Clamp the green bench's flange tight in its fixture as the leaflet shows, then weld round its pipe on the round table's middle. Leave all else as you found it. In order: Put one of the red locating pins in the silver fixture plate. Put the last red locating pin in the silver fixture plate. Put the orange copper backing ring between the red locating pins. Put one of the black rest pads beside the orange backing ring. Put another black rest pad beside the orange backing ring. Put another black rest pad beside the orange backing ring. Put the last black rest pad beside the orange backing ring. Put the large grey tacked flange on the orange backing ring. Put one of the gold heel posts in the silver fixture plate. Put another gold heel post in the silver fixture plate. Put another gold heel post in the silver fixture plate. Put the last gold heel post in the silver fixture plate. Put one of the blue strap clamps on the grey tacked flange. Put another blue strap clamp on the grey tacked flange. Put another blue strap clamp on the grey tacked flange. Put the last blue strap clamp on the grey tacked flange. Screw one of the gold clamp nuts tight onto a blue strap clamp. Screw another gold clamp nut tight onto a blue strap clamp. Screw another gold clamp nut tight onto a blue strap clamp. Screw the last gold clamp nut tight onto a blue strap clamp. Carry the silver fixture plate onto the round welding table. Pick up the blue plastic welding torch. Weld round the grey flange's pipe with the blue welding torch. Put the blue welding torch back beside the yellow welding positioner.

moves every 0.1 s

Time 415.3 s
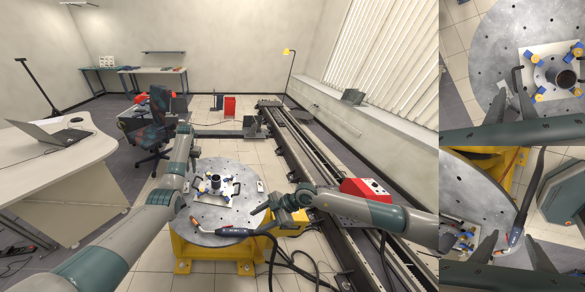C536 R537668332441580502503504400066e644594283 L457655402499600500598500480028e451613321 E500535

R487520481493507501500
R486518489
R490513495
R494506498
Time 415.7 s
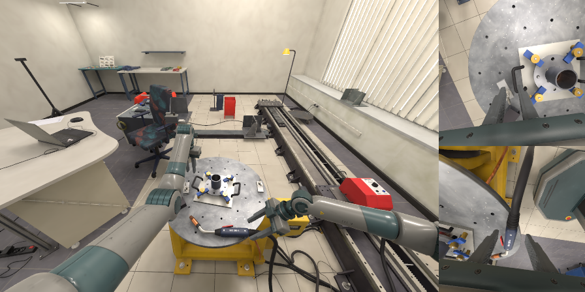C536 R533673329440580501498500400066e643598282 L457655402499600500598500480028e451613321 E500535

hold
hold
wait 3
R498501500 L498501499
hold
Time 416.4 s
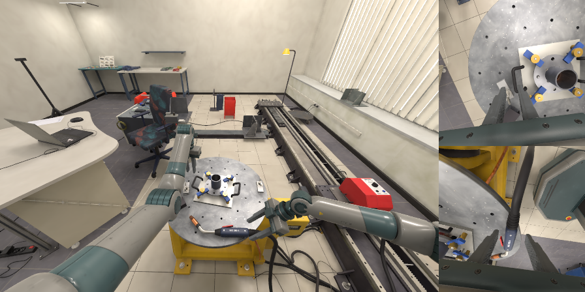C536 R533674329440580501499500400066e642599283 L457656402499600500598500480028e451613321 E500535

R498501500
R499500500 L498500499
hold
hold
R494506500500500500496 L499499499
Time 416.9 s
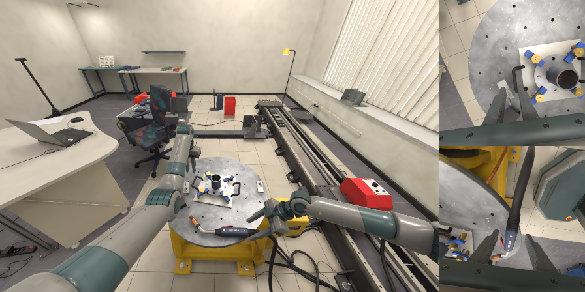C536 R533674329440580501499500400066e642599283 L457656402499600500598500480028e451613321 E500535

R487513500500500500490
R480521500
R477525500500500499496
R478524500
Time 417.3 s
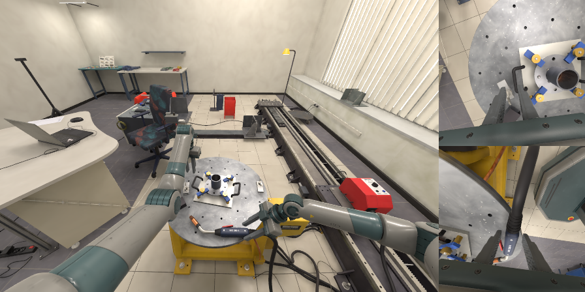C536 R527681329440580500499500400052e638604285 L457656402499600500598500480028e451613321 E500535

R482520500
R488512500501500500500
hold
hold
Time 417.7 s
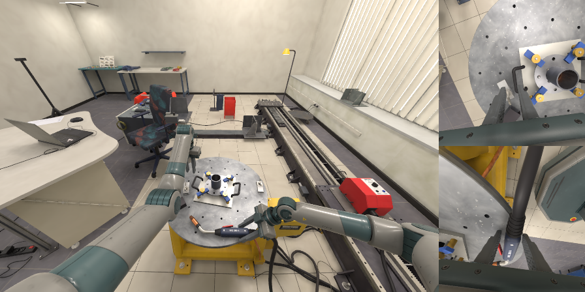C536 R523685329440580501499500400052e634608287 L457656402499600500598500480028e451613321 E500535

R499500499500500500490
R499499499
hold
hold
R499499499501500500460
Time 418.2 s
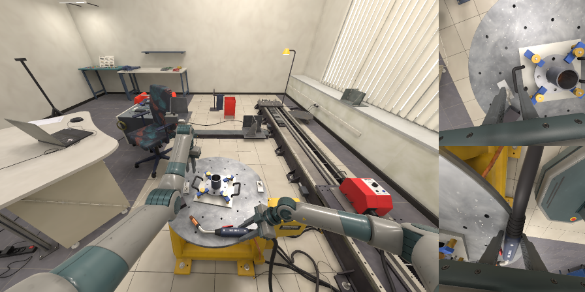C536 R523685329440580501499500400042e634608287 L457656402499600500598500480028e451613321 E500535

R499499499501500500460
R499499499500500500490
R499499499500500500490e499498504
R499498499500500500490
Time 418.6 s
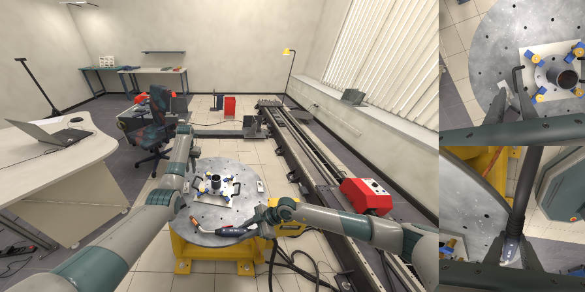C536 R523685329440580501499500400034e634608287 L457656402499600500598500480028e451613321 E500535

R500491499
R501481500
R507465499498501500500
R512452499496502502500
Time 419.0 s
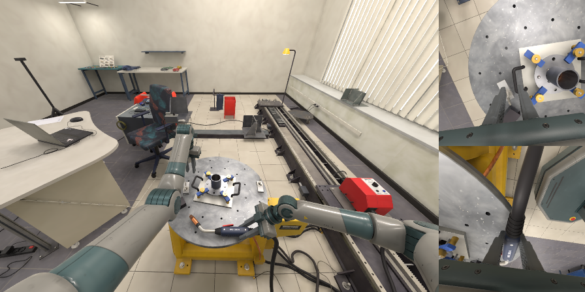C536 R524681329441580500499500400034e635605287 L457656402499600500598500480028e451613321 E500535

R520447495490504504500
R524451492484506506500
R524458490479508507500
R522466489477508508500
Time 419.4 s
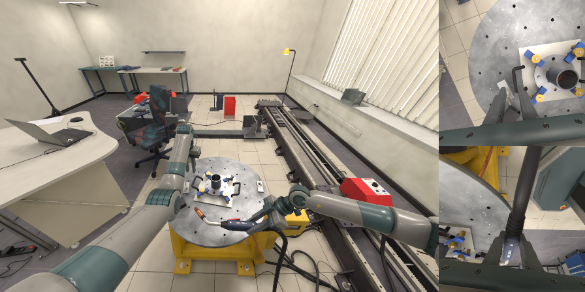C536 R531667327437577492493485401034e642597285 L457656402499600500598500480028e451613321 E500535

R519471490477509508500
R517474490476509508500
R516476492476509507500
R514477492476509507500
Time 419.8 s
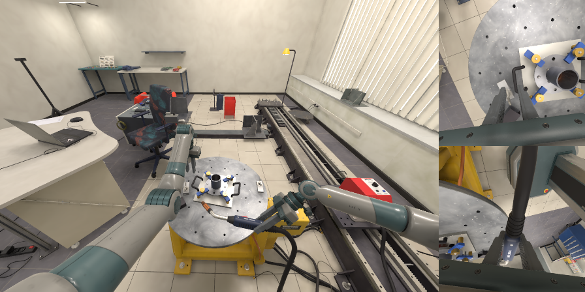C536 R537659324429568480487459410034e645594281 L457656402499600500598500480028e450613321 E500535

R513477494476509508500
R512477495476509508500
R511477497476509508500
R510477499476508508500
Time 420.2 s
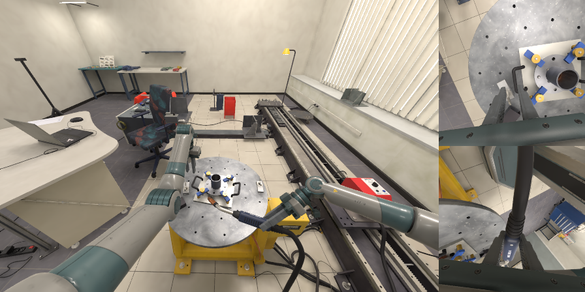C536 R541653323422555471483437425034e647594279 L457656402499600500598500480028e450613321 E500535

R510477500476508507500e500500500
R509477501476508508500e499500501
R509476503476509508500
R508476505476509508500
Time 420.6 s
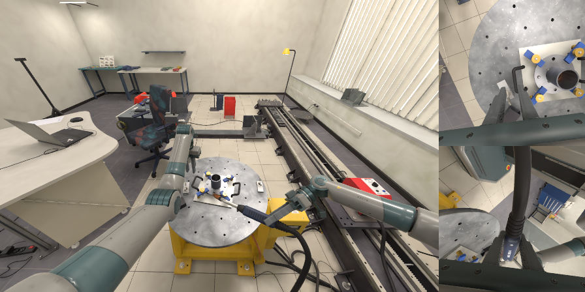C536 R544646323415540467483418445034e647594278 L457656402499600500598500480028e450613321 E500535

R508476507476509507500
R508476509476509507500
R507476511475509508500
R507476513475509508500
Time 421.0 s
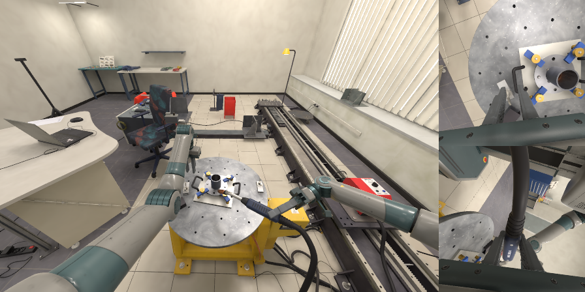C536 R547640326409525467485406469034e647594277 L457656402499600500598500480028e450613321 E500535

R507476515475508509500
R506477517476508508500
R506478519476509508500
R506478521475509508500
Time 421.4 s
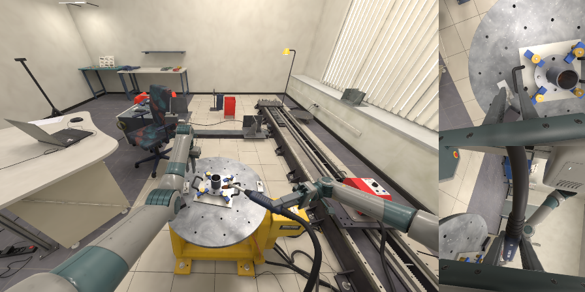C536 R550633332405509471492400496034e646596278 L457656402499600500598500480028e450613321 E500535

R506479523475509508500
R506479525475509509500
R505481527475509509500
R505482529475509509500
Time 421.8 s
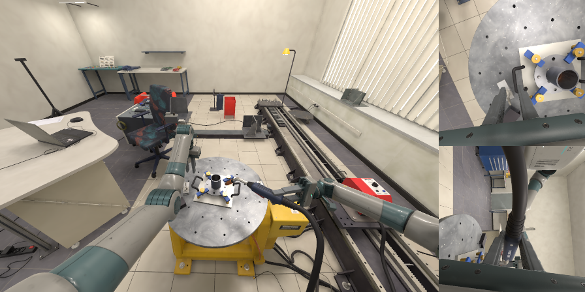C536 R552627340402495480501402522034e645598279 L456656402499600500598500480028e450613321 E500535

R505484532475509508500
R504486534475509508500e492506509
R503489537475509508500e490507511
R501493538476509508500e488509513
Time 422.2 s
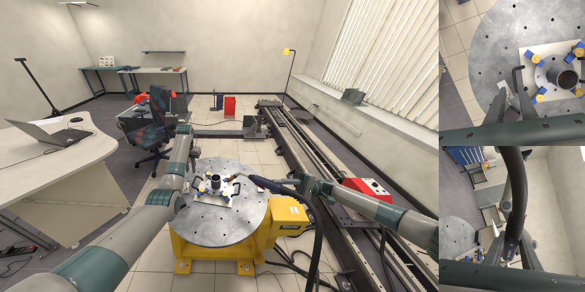C536 R554624351402483493512412546034e643600281 L456656402499600500598500480028e450613321 E500535

R497501537479508507500
R492509533483506506500
R489514524488504504500
R488514513
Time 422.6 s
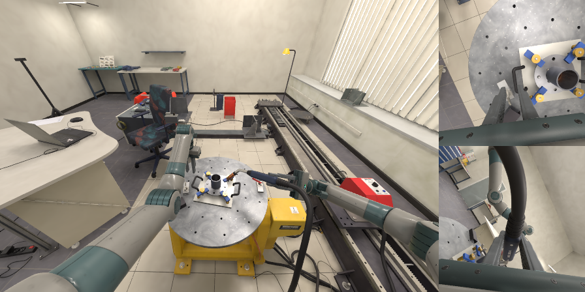C536 R553626362403477503520423560034e637604285 L456656402499600500598501480028e450613320 E500535

R491509505
hold
hold
hold
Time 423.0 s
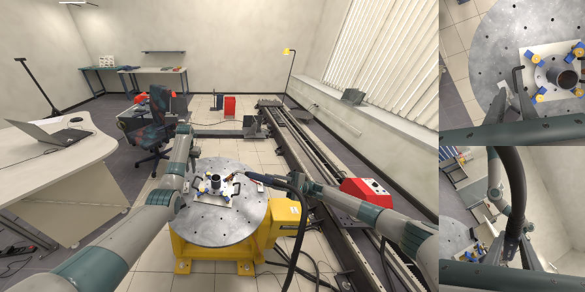C536 R551629363403477504521424561034e635606287 L457656402499600500598500480028e450613320 E500535

hold
R498496499497501502500
hold
hold
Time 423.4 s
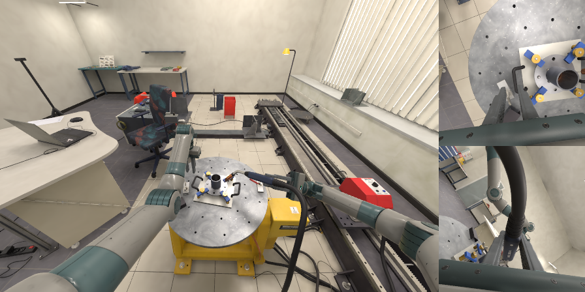C536 R551629363403476505522424562034e635606286 L457656402499600500598500480028e450613320 E500535

hold
hold
hold
hold
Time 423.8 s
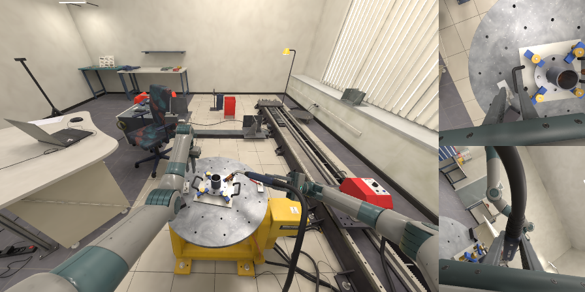C536 R551629363403476505522424562034e635606286 L457656402499600500598500480028e450613320 E500535

hold
hold
hold
hold
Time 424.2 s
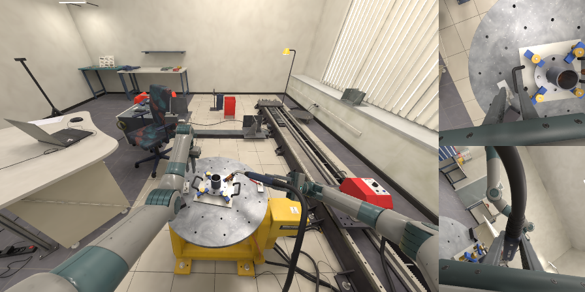C536 R551629363403476505522424562034e635606286 L457656402499600500598500480028e450613320 E500535

hold
hold
Le493498502
Le484498503
Le475496505
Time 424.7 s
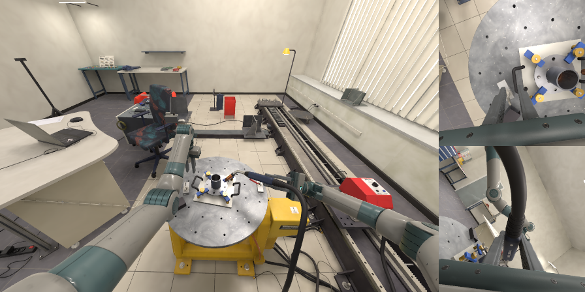C536 R551629363403476505522424562034e635606286 L456656402499600500598501480028e449613321 E500535

Le470494505
Le468492506
Le468491506
Le469488507
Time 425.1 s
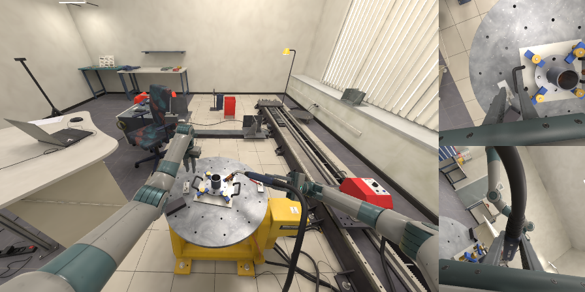C536 R551629363403476505522424562034e636606286 L457656402499600500598501480028e439612322 E500535

Le470486507
Le471484507
Le472482507
Le473481507
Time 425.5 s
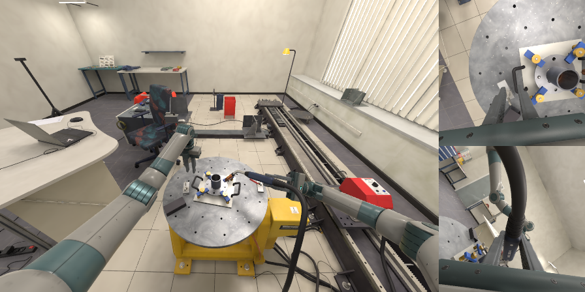C536 R551629363403476505522424562034e636606286 L457656402499600500598501480028e429608324 E500535

Le475479508
Le476477508
Le478475508
Le480473508
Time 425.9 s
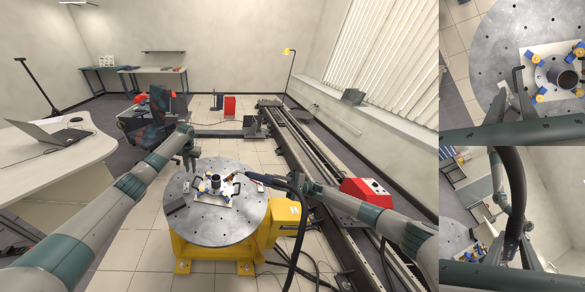C536 R551629363403476505522424562034e636606286 L457656402499600500598501480028e421602326 E500535

L499498499e482472508
Le484471508
Le487471508
Le488470507
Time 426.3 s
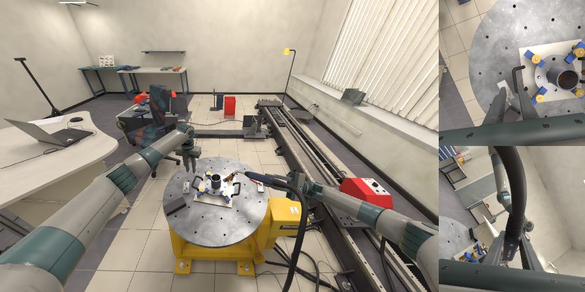C536 R551629363403476505522424562034e636606286 L457656402499600500598501480028e414593328 E500535

Le491468508
Le493467508
Le495468507
Le498472506
